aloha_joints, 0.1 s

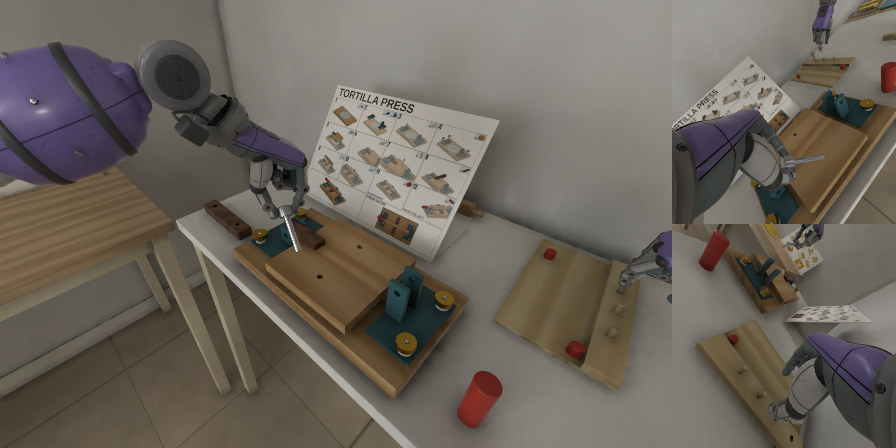R joints 117 66 -94 75 124 -55 -81, 593 -354 100, 32 -6 -95, 30 95 4, 27, tips 15 18 125, 15 76 126, 6 43 74, -10 40 66. L joints 115 59 -74 100 96 -67 -8, 543 199 183, 0 1 -100, -66 75 1, 8, tips 16 -30 124, 16 -62 125, 7 -45 62, -10 -43 56. Torso joints 409. Base. Camera 179 22 445, 78 20 -59, 25 -97 0
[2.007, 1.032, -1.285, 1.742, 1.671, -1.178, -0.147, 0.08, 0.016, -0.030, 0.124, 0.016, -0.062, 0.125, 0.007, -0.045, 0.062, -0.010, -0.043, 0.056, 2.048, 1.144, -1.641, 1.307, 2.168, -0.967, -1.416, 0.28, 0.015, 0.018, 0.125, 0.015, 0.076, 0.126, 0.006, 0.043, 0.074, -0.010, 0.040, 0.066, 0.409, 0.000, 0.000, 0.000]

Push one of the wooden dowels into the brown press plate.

[2.007, 1.032, -1.285, 1.742, 1.673, -1.178, -0.147, 0.00, 0.017, -0.047, 0.119, 0.018, -0.046, 0.120, 0.007, -0.045, 0.062, -0.010, -0.044, 0.056, 1.994, 1.100, -1.617, 1.224, 2.181, -0.916, -1.498, 0.16, 0.015, 0.026, 0.125, 0.015, 0.068, 0.126, 0.006, 0.043, 0.074, -0.010, 0.040, 0.066, 0.409, 0.000, 0.000, 0.000]
